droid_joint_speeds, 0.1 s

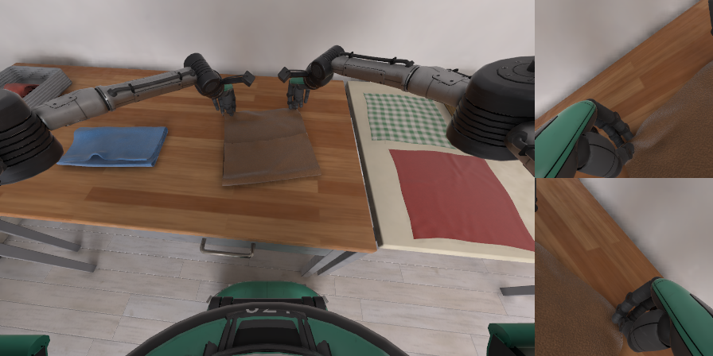R joints 93 19 -105 53 82 -38 26, 713 -93 836, 1 4 -100, 96 28 2, 0, tips 16 53 118, 24 53 125, 4 50 122, -13 50 122, -28 52 110. L joints 86 30 -92 71 53 -52 55, 682 123 837, 3 -3 -100, -100 1 -3, 0, tips 18 -44 121, 23 -60 126, 5 -58 125, -13 -53 122, -28 -55 109. Torso joints 229. Base. Head 0 49. Camera 137 0 1266, 55 0 -84, 0 -100 0

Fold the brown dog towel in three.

[0.03, 0.04, 0.00, 0.06, -0.01, -0.02, 0.02, 1.00, -0.004, 0.034, -0.002, 0.001, -0.038, -0.002, -0.003, -0.032, -0.001, 0.000, 0.000, 0.000, 0.000, 0.000, 0.000, 0.02, 0.02, 0.01, 0.03, 0.01, -0.03, -0.01, 1.00, 0.000, 0.000, 0.000, 0.000, 0.000, 0.000, 0.000, 0.000, 0.000, 0.000, 0.000, 0.000, 0.000, 0.000, 0.000, 0.000, 0.000, 0.000, 0.00, 0.00, 0.00]
